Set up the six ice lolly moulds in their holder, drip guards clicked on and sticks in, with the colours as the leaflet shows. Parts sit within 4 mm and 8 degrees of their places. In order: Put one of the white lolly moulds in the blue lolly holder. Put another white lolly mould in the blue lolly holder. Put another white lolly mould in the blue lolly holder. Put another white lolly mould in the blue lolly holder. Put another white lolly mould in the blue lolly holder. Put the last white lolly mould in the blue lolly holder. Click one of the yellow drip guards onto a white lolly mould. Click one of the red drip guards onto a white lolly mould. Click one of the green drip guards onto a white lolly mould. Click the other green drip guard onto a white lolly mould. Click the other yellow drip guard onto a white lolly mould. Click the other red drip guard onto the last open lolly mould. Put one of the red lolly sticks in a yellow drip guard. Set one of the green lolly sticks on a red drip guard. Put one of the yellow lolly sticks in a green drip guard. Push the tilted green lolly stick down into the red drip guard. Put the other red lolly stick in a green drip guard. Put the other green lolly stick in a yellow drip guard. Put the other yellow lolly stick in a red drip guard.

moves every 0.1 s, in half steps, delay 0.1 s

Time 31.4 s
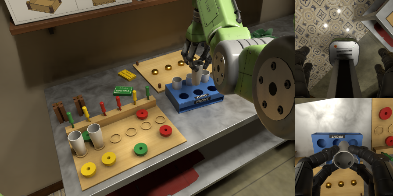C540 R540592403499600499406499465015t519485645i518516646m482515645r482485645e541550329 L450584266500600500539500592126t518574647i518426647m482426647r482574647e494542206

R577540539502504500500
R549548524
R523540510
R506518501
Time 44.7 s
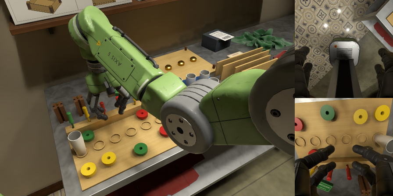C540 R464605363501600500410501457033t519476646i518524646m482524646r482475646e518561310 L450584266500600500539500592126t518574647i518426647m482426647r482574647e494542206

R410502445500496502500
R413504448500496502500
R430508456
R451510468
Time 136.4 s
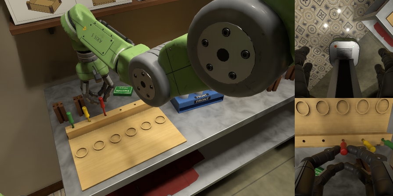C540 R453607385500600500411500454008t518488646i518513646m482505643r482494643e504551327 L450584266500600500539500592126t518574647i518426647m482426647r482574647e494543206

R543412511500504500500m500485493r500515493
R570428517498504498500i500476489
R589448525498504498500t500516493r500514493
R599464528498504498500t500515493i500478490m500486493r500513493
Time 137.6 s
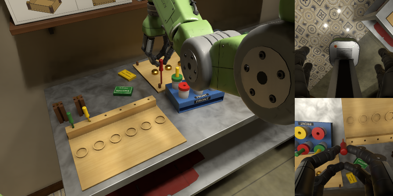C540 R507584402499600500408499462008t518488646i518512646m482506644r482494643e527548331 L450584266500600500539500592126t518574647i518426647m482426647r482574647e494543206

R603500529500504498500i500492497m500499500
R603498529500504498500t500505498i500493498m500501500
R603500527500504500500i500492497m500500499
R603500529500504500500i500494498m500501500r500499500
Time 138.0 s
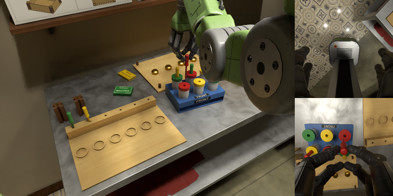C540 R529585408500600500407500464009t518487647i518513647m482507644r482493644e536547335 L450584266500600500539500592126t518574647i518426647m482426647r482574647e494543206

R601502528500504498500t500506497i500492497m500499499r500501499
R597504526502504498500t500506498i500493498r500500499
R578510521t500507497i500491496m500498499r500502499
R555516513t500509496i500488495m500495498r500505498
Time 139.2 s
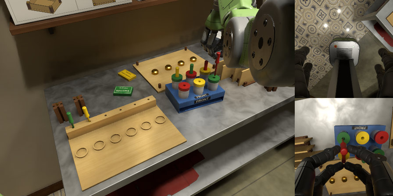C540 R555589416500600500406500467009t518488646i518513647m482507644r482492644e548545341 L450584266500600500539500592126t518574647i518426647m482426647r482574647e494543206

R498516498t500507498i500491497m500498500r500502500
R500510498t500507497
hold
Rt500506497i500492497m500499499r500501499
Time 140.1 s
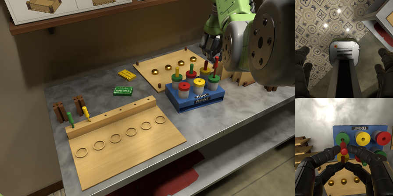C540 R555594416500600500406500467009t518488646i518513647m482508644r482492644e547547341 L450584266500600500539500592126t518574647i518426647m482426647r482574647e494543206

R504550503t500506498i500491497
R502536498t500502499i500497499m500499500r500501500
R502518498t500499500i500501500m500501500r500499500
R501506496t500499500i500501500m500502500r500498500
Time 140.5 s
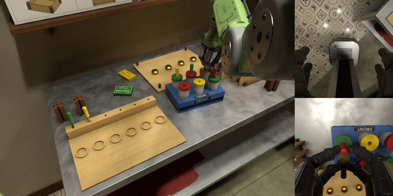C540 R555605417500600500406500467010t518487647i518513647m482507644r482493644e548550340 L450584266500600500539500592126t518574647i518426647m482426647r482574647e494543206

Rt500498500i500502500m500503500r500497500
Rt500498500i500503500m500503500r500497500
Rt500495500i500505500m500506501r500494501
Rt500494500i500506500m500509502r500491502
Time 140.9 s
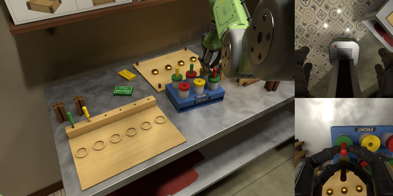C540 R555606416500600500406500467014t518485647i518516647m482510644r482490644e548550340 L450584266500600500539500592126t518574647i518426647m482426647r482574647e494543206

R502498498t500495500m500509502r500491502
Rm500507502
R500482498r500496501
R501456496
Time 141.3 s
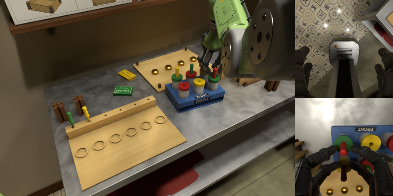C540 R555606417500600500406500467026t518479647i518521647m482519646r482481646e548550340 L450584266500600500539500592126t518574647i518426647m482426647r482574647e494543206

R479444491m500502500r500498500
R443452477
R412466466498498500500t500501500i500499500m500499500r500501500
R397480461498496500500m500499500
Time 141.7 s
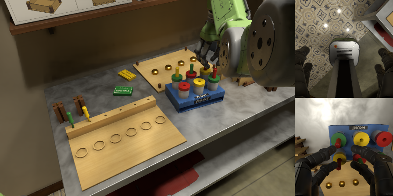C540 R550597415500600501406500467026t518479647i518521647m482521647r482479646e545549339 L450584266500600500539500592126t518574647i518426647m482426647r482574647e494543206

R393490460
R393494460498496502500i500499500
R395496461
R395496461500496502500
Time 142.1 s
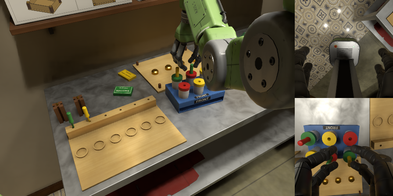C540 R527594407501600500406501465024t518480647i518521647m482520647r482480647e536552333 L450584266500600500539500592126t518574647i518426647m482426647r482574647e494543206

R395496459
R395496459500496500500
R395498461
R393500460498496502500
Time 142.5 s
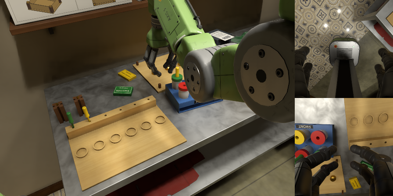C540 R505593399501600501407501462024t518480647i518520647m482520647r482480647e527553329 L450584266500600500539500592126t518574647i518426647m482426647r482574647e494543206

R395498461
R397498461500496502500
R397500461500496502500
R395500461500496502500
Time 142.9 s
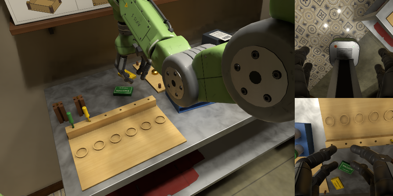C540 R482594392501600500408501460024t518480647i518520647m482520647r482480647e518553327 L450584266500600500539500592126t518574647i518426647m482426647r482574647e494543206

R395500461502496502500
R397502459502496502500
R397506459500496502500
R397508461500496502500
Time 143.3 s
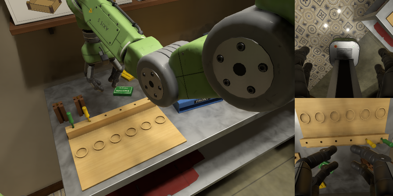C540 R459595384501600500410501457024t518480647i518520647m482520647r482480647e507550326 L450584266500600500539500592126t518574647i518426647m482426647r482574647e494543206

R397514463
R399520463502496502500
R414528468
R439536476
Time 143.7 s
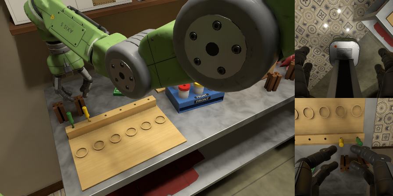C540 R436598376501600500411501455024t518480647i518520647m482520647r482480647e494544326 L450584266500600500539500592126t518574647i518426647m482426647r482574647e494543206

R468530485
R491514494
hold
hold
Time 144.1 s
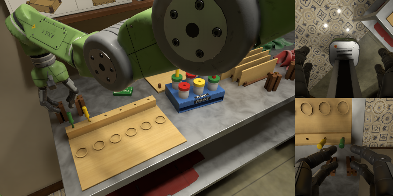C540 R427604373501600500411501454024t518480647i518520647m482520647r482480647e488540326 L450584266500600500539500592126t518574647i518426647m482426647r482574647e494543206

hold
hold
R502518500
R504538503
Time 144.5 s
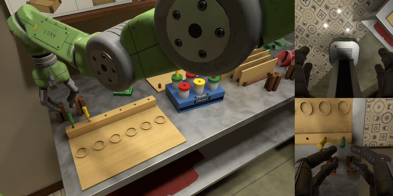C540 R427604373500600500411500454024t518480647i518520647m482520647r482480647e489540326 L450584266500600500539500592126t518574647i518426647m482426647r482574647e494543206

R506540503
R504530501t500503500i500497500m500497500r500503500
R502520498t500505500i500495500m500495500r500505500
R500508498t500505500i500494500m500495500r500505500
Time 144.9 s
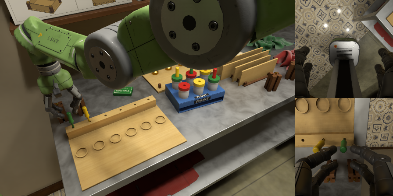C540 R428612374500600500411500454023t518481647i518520647m482520647r482481647e488539327 L450584266500600500539500592126t518574647i518426647m482426647r482574647e494543206

Rt500505500i500494500m500495500r500505500
Rt500505500i500495500m500495500r500505500
R503498496t500505498i500492497m500492497r500508497
R503494496t500513494i500480490m500481491r500518491
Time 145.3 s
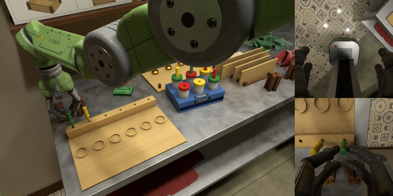C540 R427614374500600500411500454011t518486647i518514647m482514647r482487647e488539327 L450584266500600500539500592126t518574647i518426647m482426647r482574647e494543206

R503472496t500518491i500473485m500476487r500523487
R502442498t500515493i500477489m500485492r500515492
R506416499t500515493m500486493
R516400501500502500500i500479491m500487494r500514494
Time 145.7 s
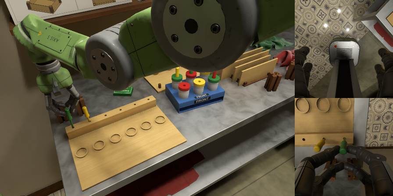C540 R427608374500600500411500454007t518488646i518512646m482505643r482495643e489540326 L450584266500600500539500592126t518574647i518426647m482426647r482574647e494543206

R539402510r500513494
R562416520498504498500t500514494i500480491m500488494
R583444528498504498500t500513494i500481491m500488494r500512494
R598466532498504498500m500489495r500511495
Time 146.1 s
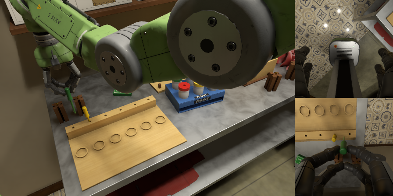C540 R435589376499600501410500456008t518488646i518512646m482506643r482495643e493542327 L450584266500600500539500592126t518574647i518426647m482426647r482574647e494543206

R606484533498504498500t500512495i500482492m500490495r500510495
R606494535498504498500
R606500535498504498500i500483492
R606498535500504498500m500491496r500509496
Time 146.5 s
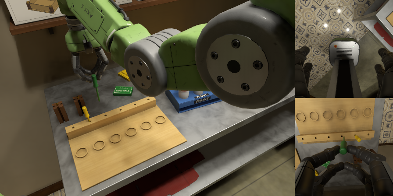C540 R456584384499600500409499458008t518488646i518512646m482506644r482495643e504546328 L450584266500600500539500592126t518574647i518426647m482426647r482574647e494543206

R608498534500504498500i500484493
R608498534500504498500
R606498535500504498500
R606498535500504498500t500511495
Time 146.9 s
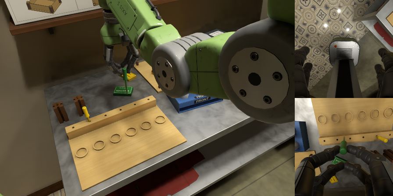C540 R478584391499600500408499461008t518488646i518512646m482506644r482494644e516548329 L450584266500600500539500592126t518574647i518426647m482426647r482574647e494543206

R606500533498504498500t500509496i500487494m500494497r500506497
R604500533500504498500t500508497i500489495m500496498r500504498
R604498533500504498500t500507497i500490496m500497499r500503499
R604496533t500505498i500493497m500499500r500501500
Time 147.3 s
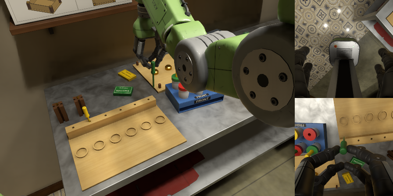C540 R501585399499600500407499464008t518488646i518512646m482506644r482494644e526548331 L450584266500600500539500592126t518574647i518426647m482426647r482574647e494543206

R604496533500504498500
R604498533
R604502533500504500500t500506498i500490497m500497499r500503499
R600506532t500505498i500492497m500499499r500501499
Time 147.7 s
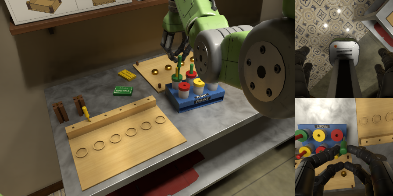C540 R523585407500600500406500466009t518487646i518513646m482507644r482493644e534546335 L450584266500600500539500592126t518574647i518426647m482426647r482574647e494543206

R577514525502502498500t500506498i500490497m500497499r500503499
R550520514t500508497i500489496m500496498r500504498
R526514504t500509496i500487495m500494497r500506497
Rt500507497i500489496m500496498r500504498
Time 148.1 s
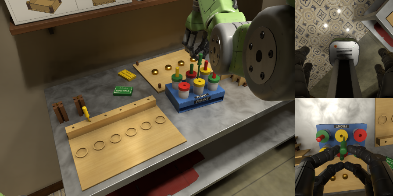C540 R540588412500600500406500467009t518487646i518512647m482507644r482494644e541546338 L450584266500600500539500592126t518574647i518426647m482426647r482574647e494543206

Rt500505498i500493497m500499500r500501500e501470496
Re501470496
hold
hold
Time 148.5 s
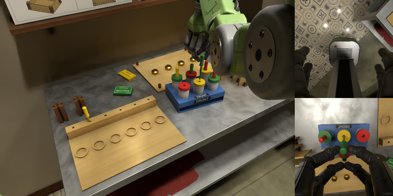C540 R541588413500600500405500467009t518487646i518513647m482507645r482493644e541547338 L450584266500600500539500592126t518574647i518426647m482426647r482574647e494543206

R500502500
R500508500
R500514498
R500516498
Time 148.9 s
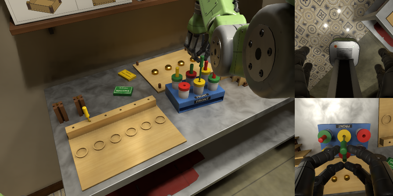C540 R541590413500600500406500467009t518487646i518513646m482507645r482493644e541547338 L450584266500600500539500592126t518574647i518426647m482426647r482574647e494543206

hold
R501500496
hold
hold
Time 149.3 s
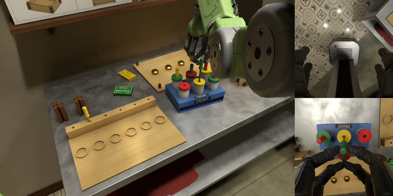C540 R541592413500600500405500467009t518487646i518513647m482507645r482493644e541548338 L450584266500600500539500592126t518574647i518426647m482426647r482574647e494543206

R502524498
R503548496
R501558496i500492497
R501550496i500493497m500498499r500502499
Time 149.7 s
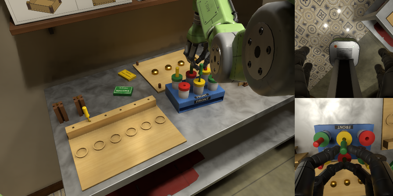C540 R541599413500600500405500467009t518487646i518513646m482507645r482493644e541550337 L450584266500600500539500592126t518574647i518426647m482426647r482574647e494543206

R501534496t500502500i500498500m500499500r500501500
R501516496t500499500i500501500m500501500r500499500
R501504496t500499500i500501500m500502500r500498500
Rt500498500i500502500m500502500r500498500
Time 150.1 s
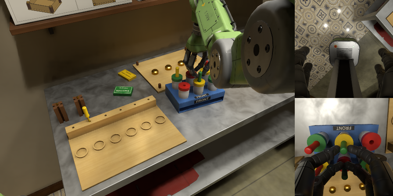C540 R541606413500600500405500467011t518486647i518514647m482508645r482493645e541553336 L450584266500600500539500592126t518574647i518426647m482426647r482574647e494543206

Rt500497500i500502500m500503500r500497500
Rt500494500i500505500m500508501r500492501
Rt500494499i500506499m500510501r500490501
Rt500496500i500505500m500509502r500491502
